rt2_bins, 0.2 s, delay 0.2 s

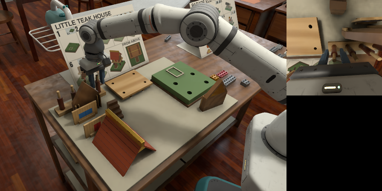R 783 13 77, 0 0 -100, 38 92 0, 36. Base. Camera 346 620 651, 27 -71 -66, -92 -40 5

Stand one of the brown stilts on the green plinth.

0 128 128 127 128 128 128 171 128 128 128
